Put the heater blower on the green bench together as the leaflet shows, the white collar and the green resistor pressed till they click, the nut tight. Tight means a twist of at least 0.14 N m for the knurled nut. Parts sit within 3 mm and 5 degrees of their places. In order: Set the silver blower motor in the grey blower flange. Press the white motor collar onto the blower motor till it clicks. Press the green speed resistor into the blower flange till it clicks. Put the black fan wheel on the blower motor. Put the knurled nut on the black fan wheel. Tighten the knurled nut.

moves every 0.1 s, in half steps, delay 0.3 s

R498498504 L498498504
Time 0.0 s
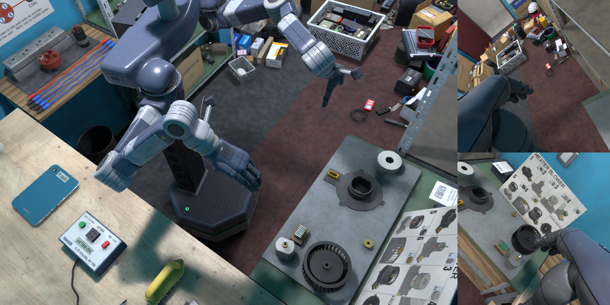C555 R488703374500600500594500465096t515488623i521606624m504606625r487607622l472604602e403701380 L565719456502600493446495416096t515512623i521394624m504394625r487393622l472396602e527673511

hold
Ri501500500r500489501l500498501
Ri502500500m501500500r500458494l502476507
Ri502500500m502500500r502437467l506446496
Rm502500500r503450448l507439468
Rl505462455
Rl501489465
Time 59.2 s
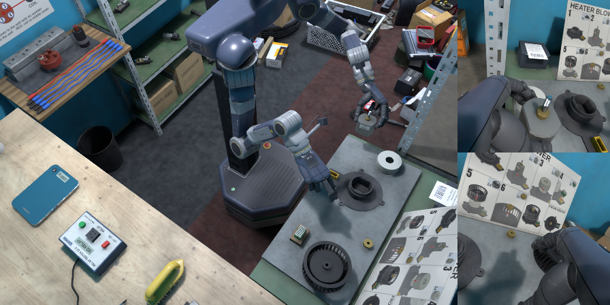C555 R552755388524596484540476412094t515492624i524600626m507602625r490540566l479539559e490773448 L598755449462566435414500551054t515489625i524420626m506420626r490457556l478458551e604752570

R489490472511524472500 L477538463500502500500
R489490472509524472500 L483536469500502498500
R491490472509524472500 L487532477
R491492474511524472500 L492528490
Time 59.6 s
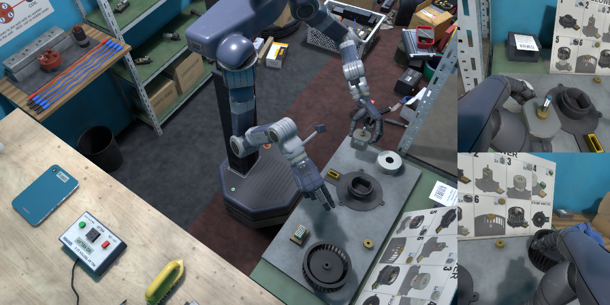C555 R551753382541590487518478404094t515492624i523600626m507602625r490540566l479539559e490773450 L594764440461566436415499552054t515489625i524420626m506420626r490457556l478458551e603755561

R491492474511524472500 L496524498
R491492474511524472500 L498520502t505449482
R493492474511524472500 L498518504
R493494476509522474500 L500514504e502498504
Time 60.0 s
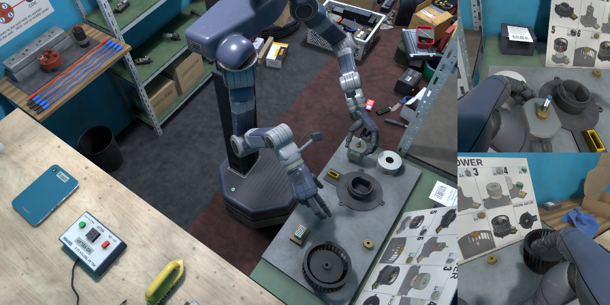C555 R549751375557581485496484401094t515492624i523600626m507602625r490540566l479539559e490773450 L591772435461567437415500553054t515489625i524420626m506420626r490457556l478458551e600758557

R493494476509520476500 L500508504e504496502
R495496484507516480500 L500502504e502498502
R496498490505512486500 L500504504
R496500496
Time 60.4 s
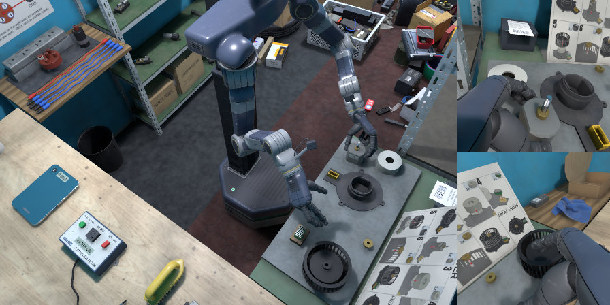C555 R548749368569569480477495403094t515492624i523600626m507602625r490540566l479539559e491773451 L591776435461567437415500553054t515489625i524420626m506419626r490457556l478458551e598760558

R498498500
hold
hold
hold
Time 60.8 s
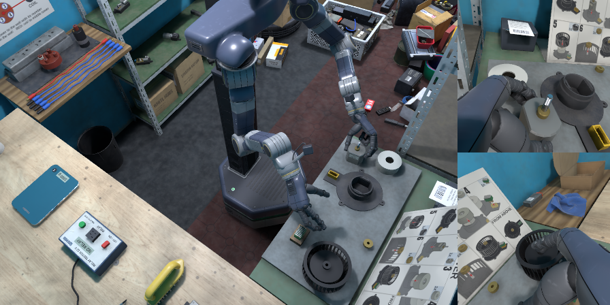C555 R548749366573564477470500405094t515492624i523600626m507602625r490540566l479539559e491773451 L591776435461567437415500553054t516489625i524419626m506420626r490457556l478458551e598759558

hold
R500496504
R502496506
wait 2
R498498502
hold
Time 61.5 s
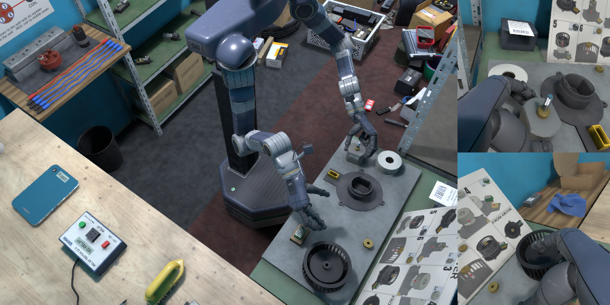C555 R548749366573564477470500405094t515492624i523600626m507602625r490540566l479539559e491773451 L591776435461567437415500553054t516489625i524419626m506420626r490457556l478458551e598759558

L500496502500500500500
hold
hold
hold
hold
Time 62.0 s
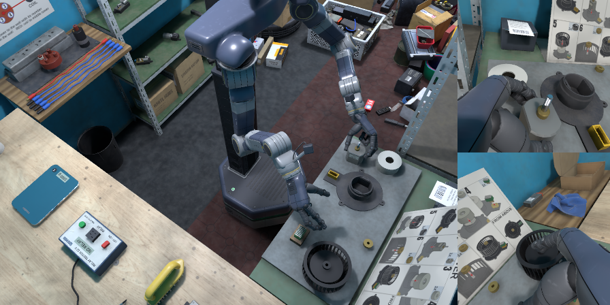C555 R548749366573564477470500405094t515492624i523600626m507602625r490540566l479539559e491773451 L591776435460567437415500553054t516489625i524420626m506420626r490457556l478458551e598759558

Lt503449482m500525491
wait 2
L498498502t502460490i498520496m500519494
Lt500486499i499507500m500507499
Lt500501500i500499500m500499500
Lt500502500i500498500m500498500
Lt500502500i500497500m500497500
Lt500503499i500496500m500496500
Lt500510499i500489500m500489500r500502504l501502502
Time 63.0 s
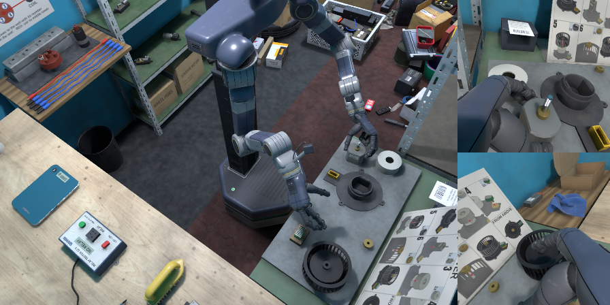C555 R548749366573564477470500405094t515492624i523600626m507602625r490540566l479539559e491773451 L591776435461567437415500553057t516491625i524419626m506419626r490457556l478458551e598759558

Lt500507500i500491500m500491500r500501504l500501503
Lt500503500i500497499m500497499r500502507l500501504
Lt500498500l500501503
Li500502500m500502500r500500503l501502504
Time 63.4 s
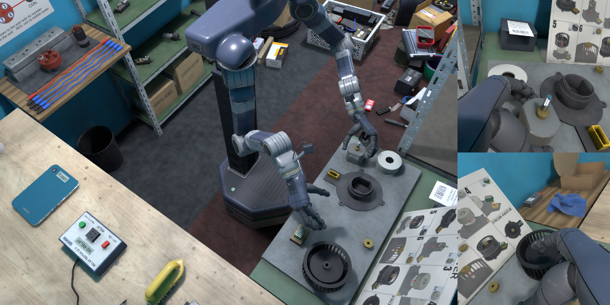C555 R548749366573564477470500405094t515492624i523600626m507602625r490540566l479539559e491773451 L591776435461567437415500553073t515498624i524410626m506410626r490458558l478459552e598759558

Lt500498500r500500502
Lr500500502l501501503
hold
Lr500500502
hold
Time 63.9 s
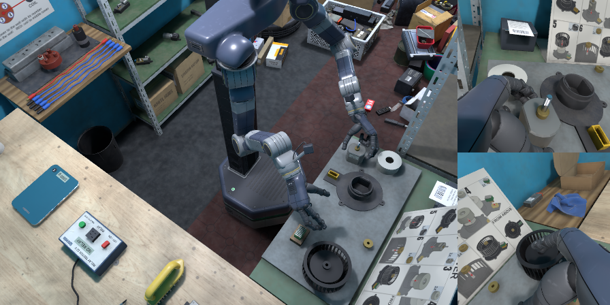C555 R548749366573564477470500405094t515492624i523600626m507602625r490540566l479539559e491773451 L591776435461567437415500553072t515497624i524410626m506410625r490459565l479461558e598759558

L500500502502500500500
L500500502506500496500
L498500502512500492500
L496496500521500487500
L496492498527500483500
L496490498531500483500
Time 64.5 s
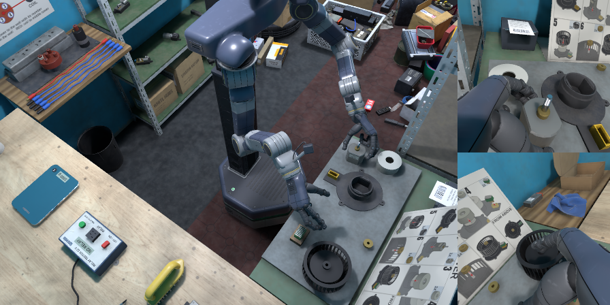C555 R548749366573564477470500405094t515492624i523600626m507602625r490540566l479539559e491773451 L591776435462569439415500553072t515497624i524410626m506410625r490459566l479462559e599759557

L496492498531500483500e535454435
L496492498529500481500e529452435
L496490498529498481500
L496490498531498481500
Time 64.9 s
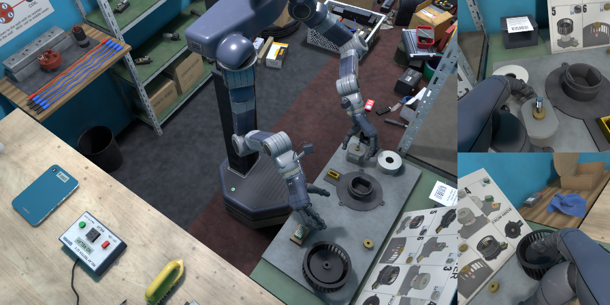C555 R548749366573564477470500405094t515492624i523600626m507602625r490540566l479539559e491773451 L591776435471584455415499553072t515497624i524410626m506410625r490459566l479462559e605753548

L494492498529500483500
L496492498523500485500
L498494500516500489500
L498496502510500494500
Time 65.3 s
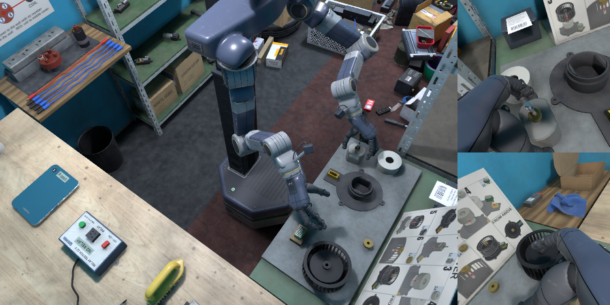C555 R548749366573564477470500405094t515492624i523600626m507602625r490540566l479539559e491773451 L591774435484596475415500552072t515497624i524410626m506410625r490459566l479462559e610743533

hold
hold
hold
hold
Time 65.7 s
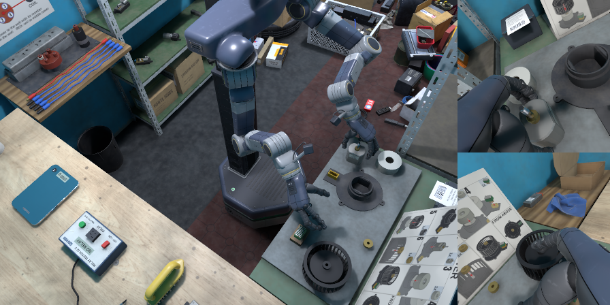C555 R548749366573564477470500405094t515492624i523600626m507602625r490540566l479539559e491773451 L591774435491599485415500552072t515497624i524410626m506410625r490459566l479462559e609738525

L500500504
hold
hold
L498498504
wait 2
L500496500t500495500i500503500m500504500
L500494498t500487500i500511500m500512500
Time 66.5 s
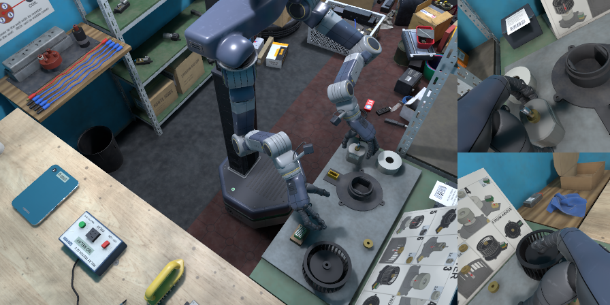C555 R548749366573564477470500405094t515492624i523600626m507602625r490540566l479539559e491773451 L591774435491599486415500552072t515497624i524410626m506410625r490459566l479462559e609738525

Lt500487500i500511500m500512500
Lt500488500i500511500m500512500
Lt500491500i499503500m500504499r500500499l500499500
Lt502470494i499512498m500513496r500500497l500499498
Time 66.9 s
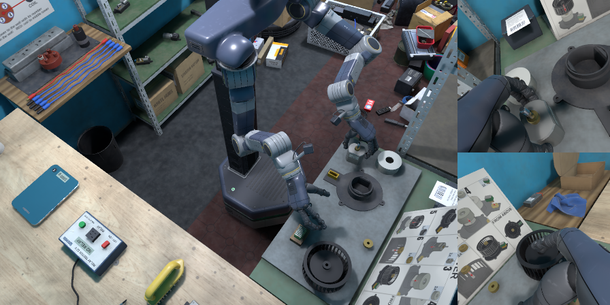C555 R548749366573564477470500405094t515492624i523600626m507602625r490540566l479539559e491773451 L591773435491599486415500552058t515490624i524416626m506417626r490459566l479462559e609738525

Lt504451485i498522496m500522493
L498498502t505447480i498526494m500525491r500500497l501500497
L500492502t506447479i497529493m499528490r500500497l501499498
L500484502t506447479l501499498e506488496
L500470498r500500497l500500498e508480492
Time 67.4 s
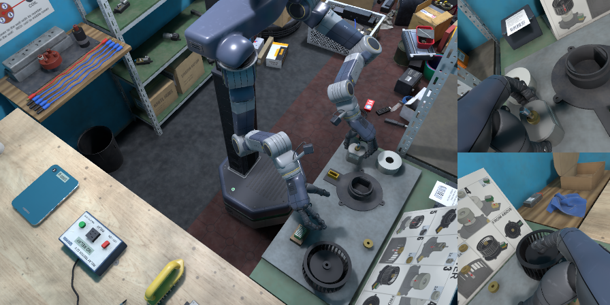C555 R548749366573564477470500405094t515492624i523600626m507602625r490540566l479539559e491773451 L591773435491599486415500552054t515488624i524418626m506419625r490459564l479461558e609738525

L498456494498502500500m501528491l500500498
L497446482r500500497l500500498
L497446472500504500500
L498452458500506500500r499499497l500499498
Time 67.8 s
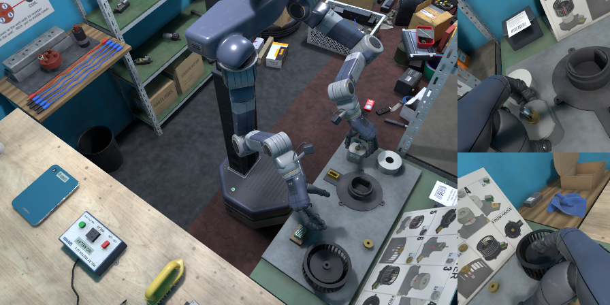C555 R548749366573564477470500405094t515492624i523600626m507602625r490540566l479539559e491773451 L591771434491599486414499552053t515487625i524418625m504419625r490459561l479460555e610736524

L496460450
L496470444498504500500
L496476442498506500500e482470457
L496484440r500498499l500499499e478470455
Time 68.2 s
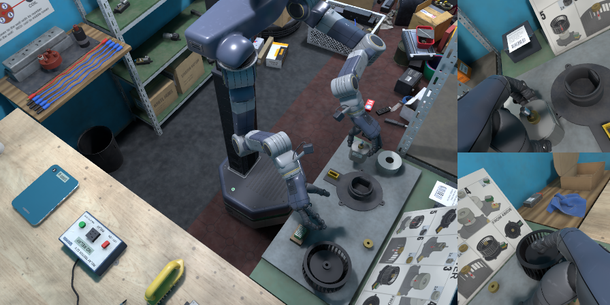C555 R548749366573564477470500405094t515492624i523600626m507602625r490540566l479539559e491773451 L590761428490599486416499555053t515487625i524418625m505419625r490459558l479460552e609730517

L494490440498504498500e472476457
L496498442498506498500e470482461
L496502448e469484465
L497506462498502500500
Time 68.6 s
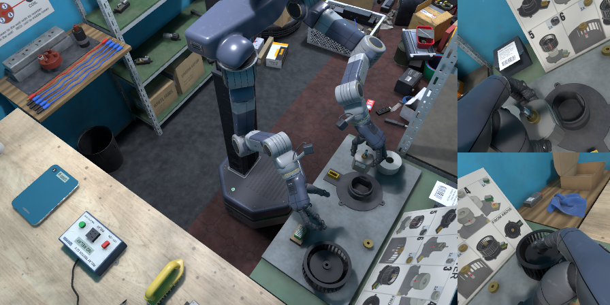C555 R548749366573564477470500405094t515492624i523600626m507602625r490540566l479539559e491773451 L589757414489598486418499557053t515487625i524418625m505419625r490458556l478459551e605724507

L499504478498502500500
L500500494
hold
L500494504
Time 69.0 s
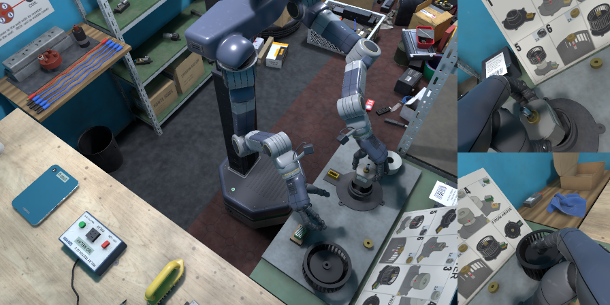C555 R548749366573564477470500405094t515492624i523600626m507602625r490540566l479539559e491773451 L588758402489599487420500560053t515487625i524418625m505419625r490457556l478458551e598721499

hold
Lt505448479m500527491
L500498504
L500500506500500502500
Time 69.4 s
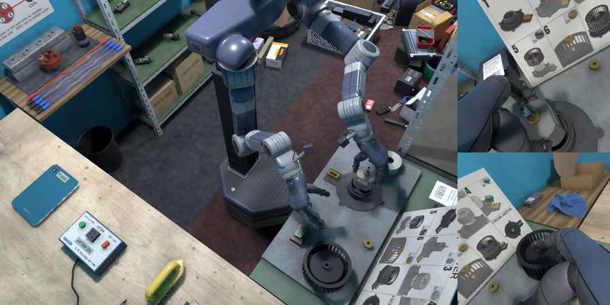C555 R548749366573564477470500405094t515492624i523600626m507602625r490540566l479539559e491773451 L589759400489598486420500560053t515487625i524418625m505419625r490457556l478458551e597721499

L500504506
L500508504500500502500
L500512504
L500512504
L500514504
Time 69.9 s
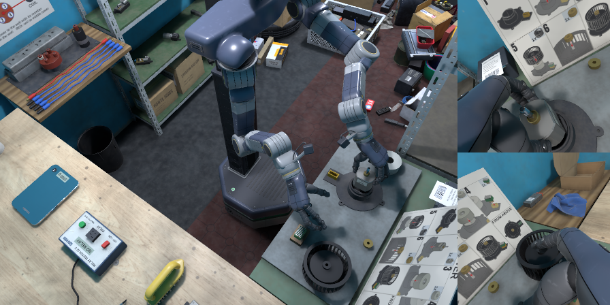C555 R548749366573564477470500405094t515492624i523600626m507602625r490540566l479539559e491773451 L589760401489598486420499560053t515487625i524418625m505419625r490457556l478458551e597721499

L500518504
L498522504
L500522504
L500520504
